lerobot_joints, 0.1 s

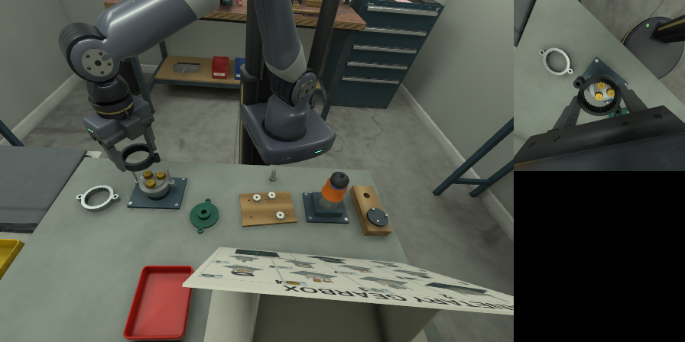R joints 73 34 76 0 70 72, 200 -465 132, 0 0 -100, -57 82 0, 72. Torso joints 482. Base. Camera 639 -370 522, -60 29 -75, 36 93 7
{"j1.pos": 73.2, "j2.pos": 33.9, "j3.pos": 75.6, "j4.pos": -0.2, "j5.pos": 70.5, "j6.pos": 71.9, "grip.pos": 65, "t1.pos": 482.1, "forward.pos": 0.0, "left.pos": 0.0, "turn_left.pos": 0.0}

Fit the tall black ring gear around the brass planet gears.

{"j1.pos": 71.1, "j2.pos": 33.1, "j3.pos": 77.7, "j4.pos": 0.0, "j5.pos": 69.4, "j6.pos": 74.0, "grip.pos": 56, "t1.pos": 482.2, "forward.pos": 0.0, "left.pos": 0.1, "turn_left.pos": 0.0}
